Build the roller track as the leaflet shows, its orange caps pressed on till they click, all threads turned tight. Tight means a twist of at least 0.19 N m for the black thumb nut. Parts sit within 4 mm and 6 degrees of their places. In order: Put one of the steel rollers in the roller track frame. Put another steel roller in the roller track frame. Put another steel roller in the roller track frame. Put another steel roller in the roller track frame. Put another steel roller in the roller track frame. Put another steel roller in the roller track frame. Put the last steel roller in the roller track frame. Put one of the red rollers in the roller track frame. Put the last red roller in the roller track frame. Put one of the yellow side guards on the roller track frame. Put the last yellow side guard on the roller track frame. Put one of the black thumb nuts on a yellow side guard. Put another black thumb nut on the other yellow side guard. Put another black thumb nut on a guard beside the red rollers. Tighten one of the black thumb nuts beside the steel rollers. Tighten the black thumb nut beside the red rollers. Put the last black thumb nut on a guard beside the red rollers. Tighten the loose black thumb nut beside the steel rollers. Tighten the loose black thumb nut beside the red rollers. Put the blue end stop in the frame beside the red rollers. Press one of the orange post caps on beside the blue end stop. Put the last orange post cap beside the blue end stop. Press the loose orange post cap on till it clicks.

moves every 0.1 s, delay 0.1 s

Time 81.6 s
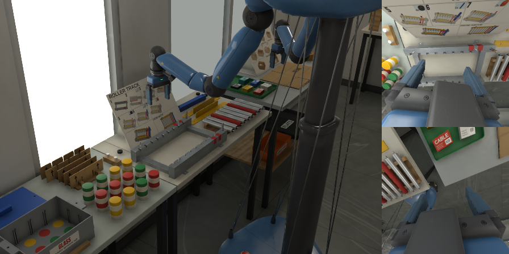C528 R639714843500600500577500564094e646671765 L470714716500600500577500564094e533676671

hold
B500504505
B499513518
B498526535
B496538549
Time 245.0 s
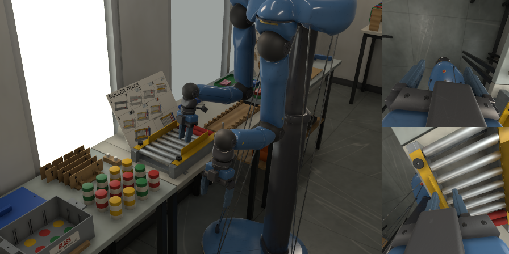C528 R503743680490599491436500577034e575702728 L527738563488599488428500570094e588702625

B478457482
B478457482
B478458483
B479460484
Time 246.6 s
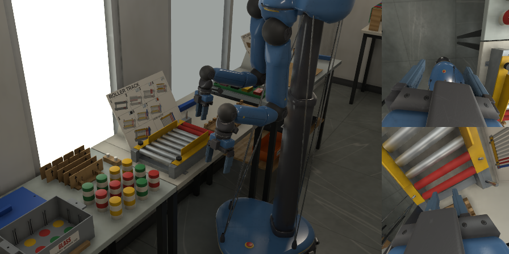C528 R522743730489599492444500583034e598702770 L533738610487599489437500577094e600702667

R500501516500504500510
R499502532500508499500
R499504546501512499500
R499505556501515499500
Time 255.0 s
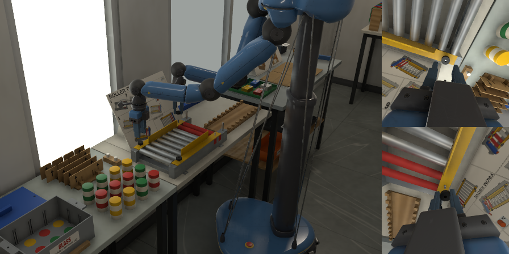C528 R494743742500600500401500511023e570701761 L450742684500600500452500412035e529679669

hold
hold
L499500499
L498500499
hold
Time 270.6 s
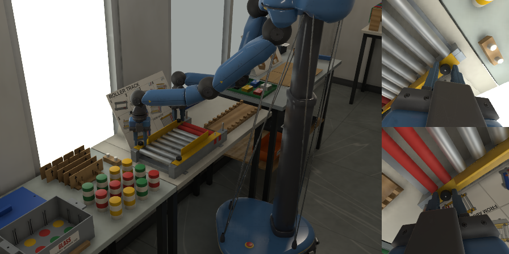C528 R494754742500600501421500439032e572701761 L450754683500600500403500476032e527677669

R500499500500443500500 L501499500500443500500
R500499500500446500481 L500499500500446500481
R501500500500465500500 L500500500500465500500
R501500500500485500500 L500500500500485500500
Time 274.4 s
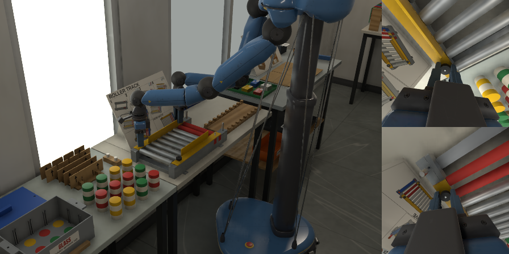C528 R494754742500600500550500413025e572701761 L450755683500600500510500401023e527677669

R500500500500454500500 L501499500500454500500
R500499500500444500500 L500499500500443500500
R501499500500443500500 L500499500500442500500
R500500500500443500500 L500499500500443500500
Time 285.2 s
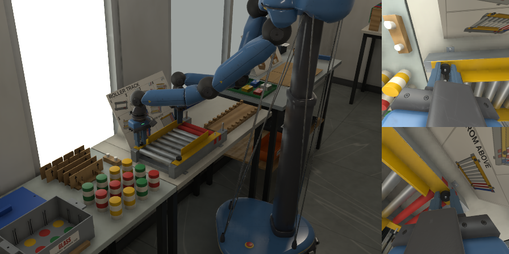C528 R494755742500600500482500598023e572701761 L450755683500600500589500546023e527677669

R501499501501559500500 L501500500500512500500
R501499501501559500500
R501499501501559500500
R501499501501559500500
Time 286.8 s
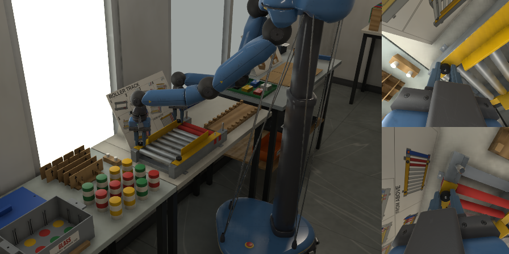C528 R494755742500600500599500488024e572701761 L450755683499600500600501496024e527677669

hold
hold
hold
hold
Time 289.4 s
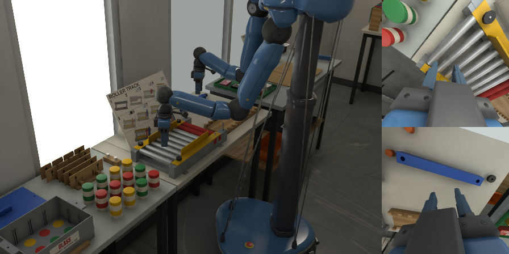C528 R526750832499600499512501599044e580702776 L481741660500600500495500600037e561698658

R519507559501471500500 L519501487500471500500
R518506556501472500500 L519500487500471500500
R514505545501478499500 L519500487500471500500
R510504533502484499500 L519501488500472499500
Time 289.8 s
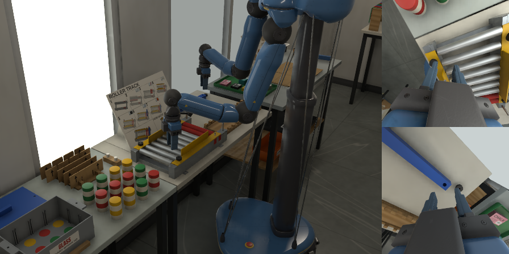C528 R535753856499600499470500596044e576698790 L489741654499600500452500588037e569701657

R506502518501491500500 L515501490500478499500
L510500492500484500500
L506500496500491500500
hold
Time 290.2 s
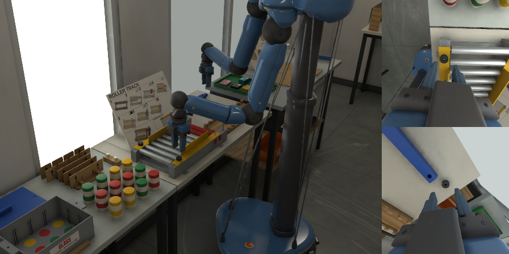C528 R537754863500600500460500592044e575698792 L495742650500600500428500569037e573701656

hold
L499500500
R500502501
R500511501
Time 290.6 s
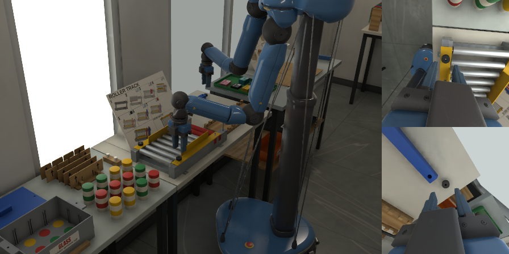C528 R537754863500600500460500592044e575698792 L495742650500600500427500568037e573701656

R500520501
R500527500
R500530501
R500526500
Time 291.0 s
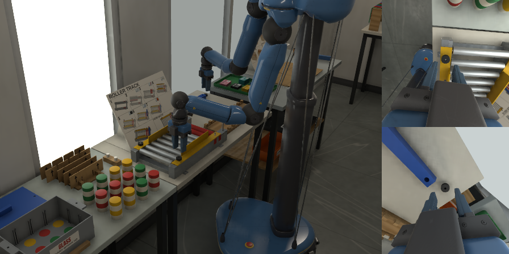C528 R537764863500600500460500592044e575697793 L495742650500600500427500569037e573701656

R500519500
R500510500
hold
hold
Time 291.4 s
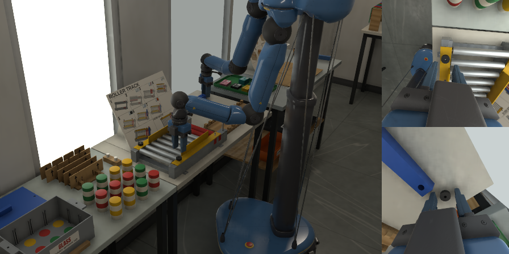C528 R537771863500600500460500592044e574697794 L495742650500600500427500569037e573701656

R500499500500500500460
R500500500500500500460
R500500500500500500460
hold
R500499500500500500465
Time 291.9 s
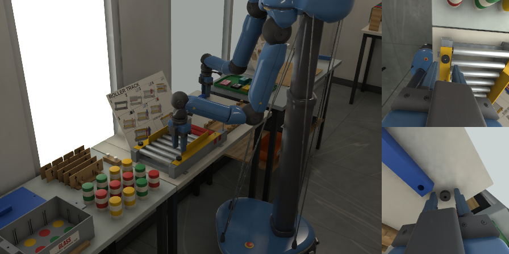C528 R537771863500600500460500592028e574697794 L495742650500600500427500569037e573701656

hold
hold
hold
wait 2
R499485496500498500500 L500500500500495500500
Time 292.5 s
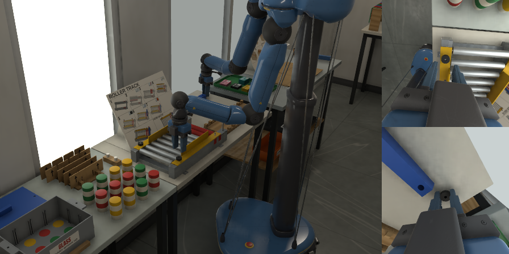C528 R537771863500600500460500592023e574697794 L495742650500600500427500569037e573701656

R497470489500495500500 L500500500500490500500
R494464474500488500500 L501500499500485500500
R491464459500481500500 L501499499500480500500
R489471448500475499500 L500499499500478500500
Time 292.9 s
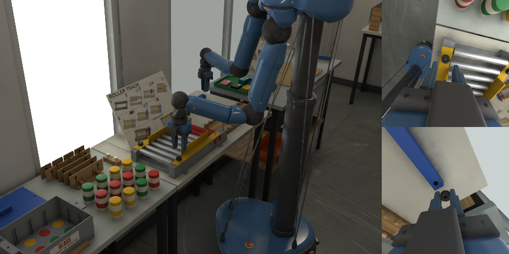C528 R534756853500600501445499583023e577700785 L495742650500600500414500550037e573701656

R488479442499472499500 L500500500500477500500
R489485439499471500500 L500500500500477500500
R491490439499471500500 L500500500500477500500
R493493438499470500500 L500500500500477500500
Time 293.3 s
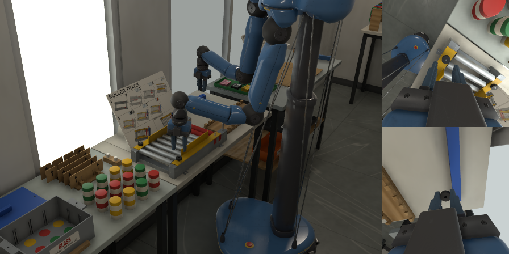C528 R528749827500600501415500553023e584703771 L495742650500600500401500517037e573701656

R495495437499469500500 L500500500500477500500
R497497436499469500500 L500499500500477501500
R498498436499469500500 L500499500500477501500
R500498436499469500500 L501500500500477500500
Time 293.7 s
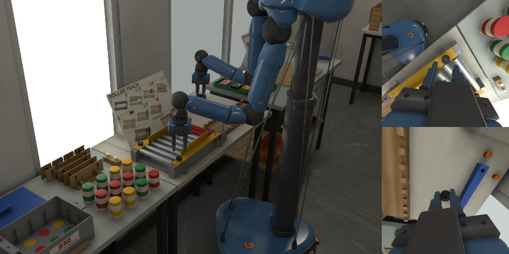C528 R525747799500600501400500509023e595703763 L495741650499600500402499482037e573701656

R502498437499469500500 L500500500500477500500
R504498437499469500500 L500500501500477500500
R506498437499470500500 L500500501500477500500
R508498437499469500500 L500500500500477500500
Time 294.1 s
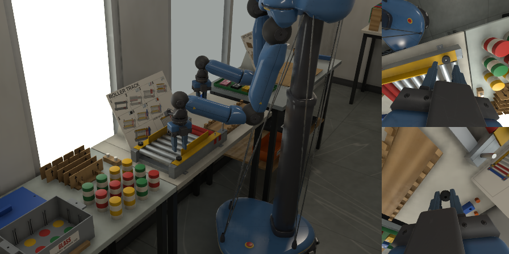C528 R525746772500600502407500463023e604702764 L495742650500600500414500448037e573701656

R510498437499469499500 L500499500501477500500
R512498437499469499500 L500499500501477500500
R513498438499470499500 L500500500500478500500
R515498439499470500500 L500500500500477500500
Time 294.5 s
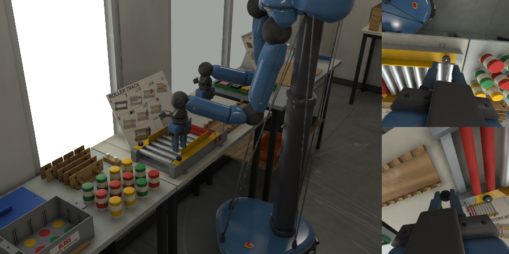C528 R529745744500600502434501425023e603702770 L495742650500600500438500422037e573701656

R516498439499470500500 L500500500500477500500
R518498440499470499500 L500500500500478500500
R519498442499471499500 L500500500500480500500
R517498453499477499500 L500500499500485500500
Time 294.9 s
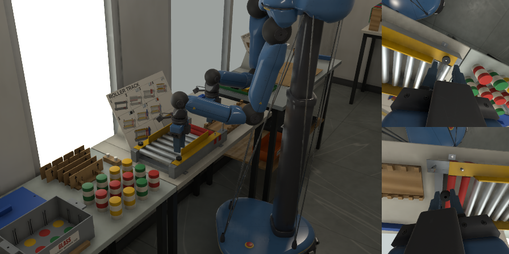C528 R536744718499600501473501404023e594703769 L495742650500600500467500406037e573701656

R513498466499483499500 L500499499500489500500
R507499482499491499500 L500499500500494500500
hold
hold
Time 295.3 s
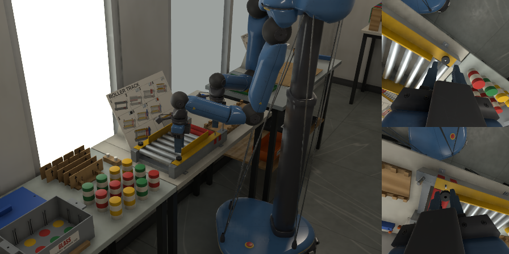C528 R539743709500600501488501401023e591703766 L495742650500600500477500403037e573701656

hold
R500508499 L500505500
R500515499 L500511499
R501514499 L500512498
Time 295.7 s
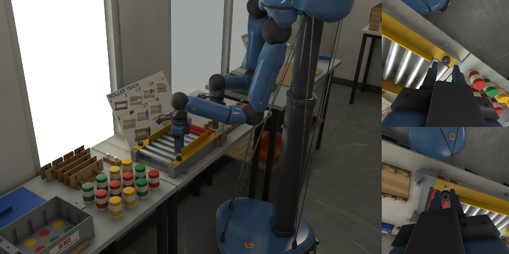C528 R539747709500600501488501401023e591703767 L495744650500600500477500403037e573701656

R501510500 L499511499
R500507500 L500514500
R500504500 L500516500
R500502500 L500514500
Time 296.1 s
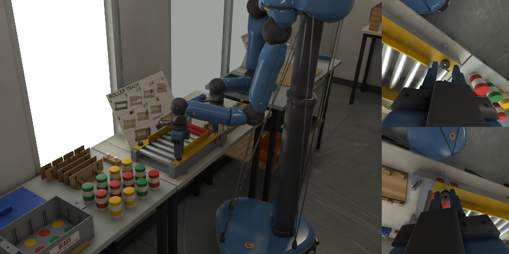C528 R539750709500600500488500401023e591703767 L495750650500600500477500403037e574702656

L500510500
L501507500
L501504500
L500502500
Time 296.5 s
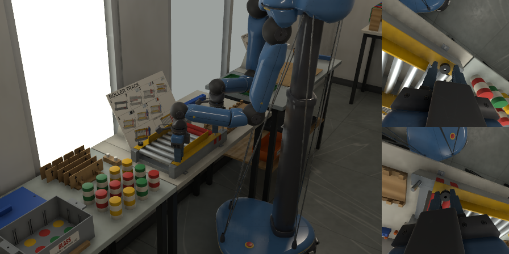C528 R539750708500600500488500401023e591703767 L495754650500600500477500403037e574702656

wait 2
L500499500
R500500500
R500502500499500501500
R500504500
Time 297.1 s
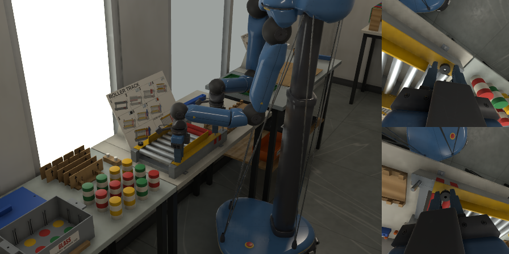C528 R539751708500600500488500401023e592703768 L495754650500600500477500403037e574702656

R501504500500500500500
R500504500
R500505500
R500506500
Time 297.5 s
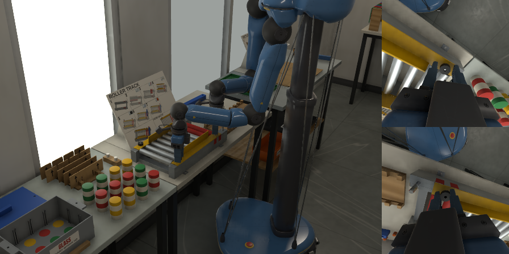C528 R539753709500600500488500401023e592703768 L495754650500600500477500403037e574702656

R500505500
R500502500
hold
hold
R500501500500523500500 L500500500500502500476
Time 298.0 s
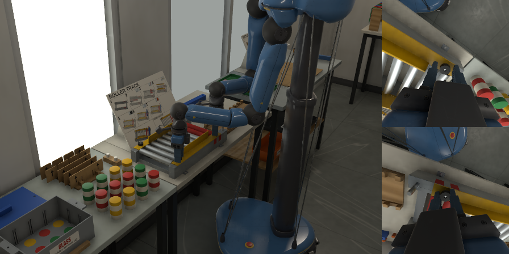C528 R539754709500600500488500401023e592703768 L495754650500600500477500403037e574702656

R500501500500546500500 L500500500500507500500
R500501500500554500500 L500500500500526500500
R500501500500555500500 L500500500500546500500
R500501500500556500500 L500500500500555500500
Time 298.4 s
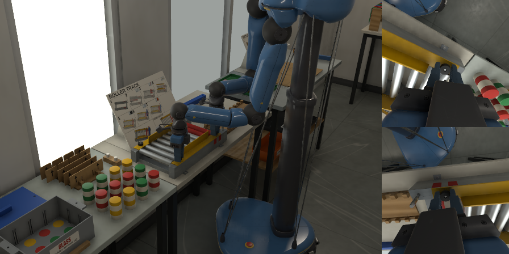C528 R539754709500600500430500428023e592703768 L495754650500600500450500413025e574702656

R500501500500556500500 L500500500500557500500
R500501500500555500500 L500500500500557500500
R500501500500555500500 L500500500500557500500
R499501500500555500500 L500500500500557500500
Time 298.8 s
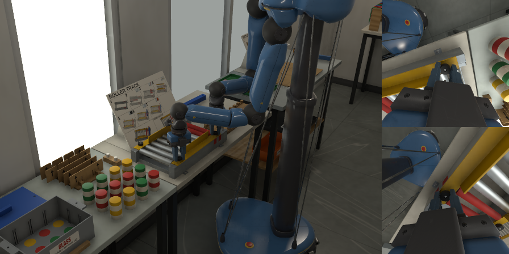C528 R539754709500600500400500504023e592703768 L495754650500600500402500481025e574702656

R499501500500556500500 L500500500500557500500
R499501500500556500500 L500500500500557500500
R499501500500555500500 L500500500500557500500
R499501500500556500500 L501500500500557500500
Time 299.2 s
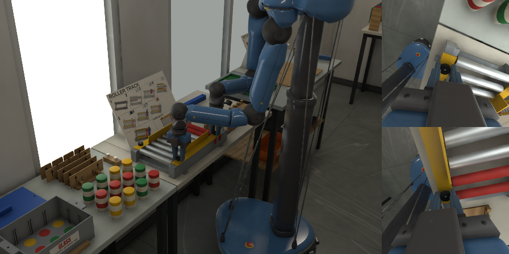C528 R539754709500600500436500577023e592703768 L495754650500600500422500563025e574702656

R499501500500556500500 L501500500500556500500
R499501500500555500500 L501500500500556500500
R499500500500555500500 L501500500500557500500
R499500500500556500500 L501500500500557500500
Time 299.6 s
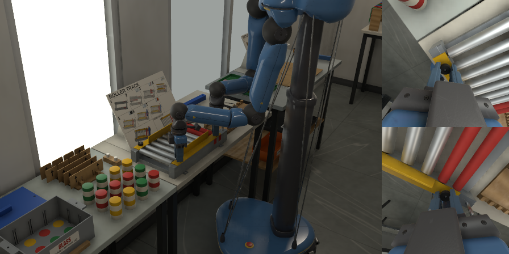C528 R539754708500600500514500599023e592703768 L495754650500600500498500600025e574702656

R499500501500556500500 L501500500500556500500
R499500501500555500500 L501500500500557500500
R499500501500555500500 L501500499500557500500
R499500501500556500500 L501500499500556500500
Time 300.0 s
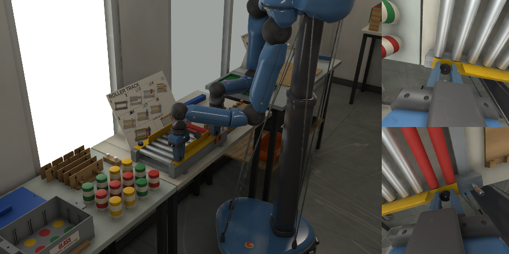C528 R539754708500600500583500556023e592703768 L495754650500600500575500566025e574702656

R499500501500556500500 L501500499500557500500
R499500501500556500500 L500500499499557500500
R499500501500552500510 L500500499499557500500
R500500501500534500509 L500500499500557500500
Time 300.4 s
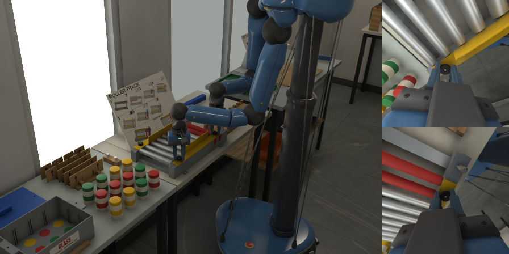C528 R539754708500600500597500476023e592703768 L495754650500600500599500486025e574702656

R500500501500511500500 L500500499500557500500
R500500501500481500500 L500500499500556501500
R500500500500455500500 L500500499500553501510
R500500499500444500500 L500500499500535500507
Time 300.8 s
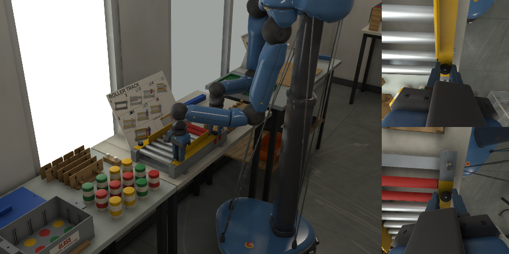C528 R539754709500600500598500479032e592703768 L495754650500600500554500416025e574702656

R500499499500443500500 L500500500500510500500
R500499500500443500500 L500500500500480501500
R500500500500442500500 L500500500500455501500
R500500500500442500500 L500500500500444500500
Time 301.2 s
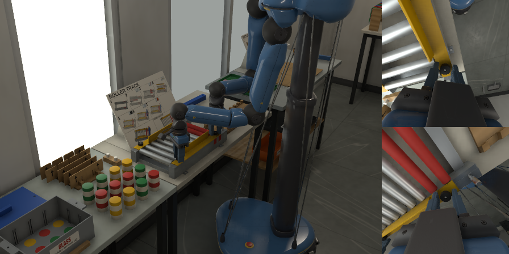C528 R539754709500600500579500562032e592703768 L495754650500600500556500417032e575702656

R500500500500443500500 L500500500500442500500
R500500500500443500500 L500499500500442500500
R500500500500442500500 L500499500500443500500
R500500500500442500500 L500500500500443500500
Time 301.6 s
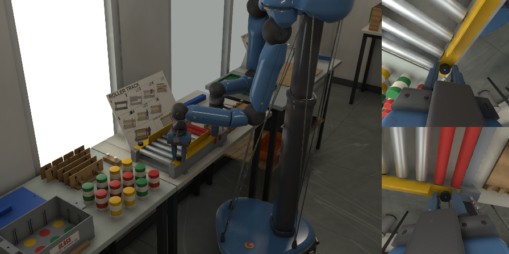C528 R539754709500600500503500600032e592703768 L495754650500600500600500491032e575702656

R500499500500442500500 L500500500500442500500
R500499500500443500500 L500500500501442500500
R500500500500443500500 L500500500501442500500
R500500500500442500500 L500500500500442500500
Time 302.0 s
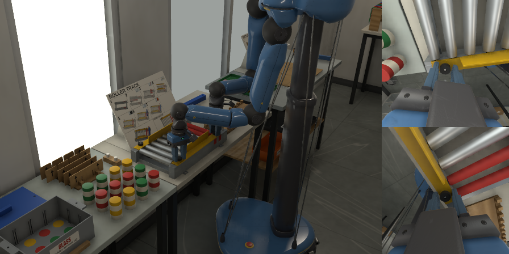C528 R539754709500600500425500566032e592703768 L495754650500600500570500571032e575702656

R500500500500442500500 L500499500500443500500
R500500500500442500500 L500499500500443500500
R500500500500442500500 L500500500500442500500
R500500500500443501500 L500500500500442500500
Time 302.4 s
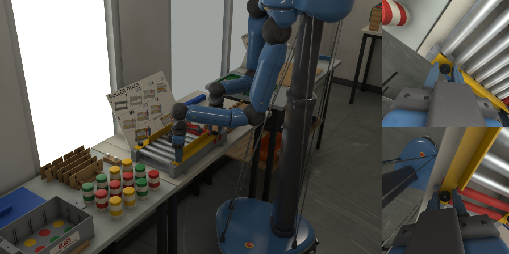C528 R539754709500600500401500483032e592703768 L495754650500600500490500600032e575702656

R500500500500443501500 L500500500501443500500
R501499500500442500500 L500500500501443500500
R501499500500442500500 L500500500500442500500
R500500500500443500500 L500500500500442500500
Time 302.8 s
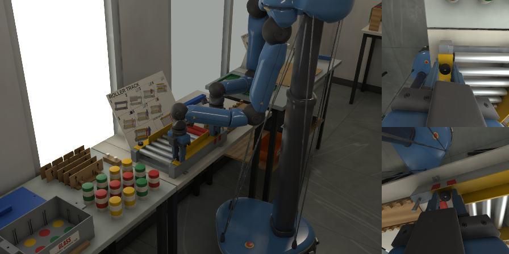C528 R539754709500600500450500413032e592703768 L495754650500600500417500556032e574702656

R500500500500443500500 L501500500500443500500
R500500500500442500500 L501499500500442500500
R500500500500446500481 L500499500500442500500
R500500500500465500500 L500500500500443500500
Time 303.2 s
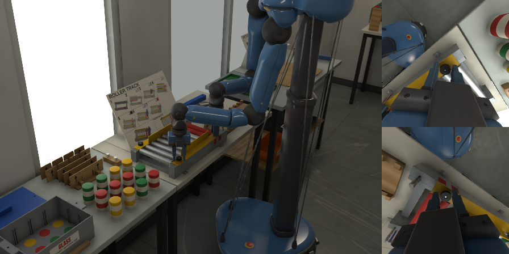C528 R539754709500600500534500406032e592703768 L495754650500600500404500471032e574702656

R500499500500485500500 L500500500500443500500
L500500500500442500500
L500500500500446500481
L500500501500465500500
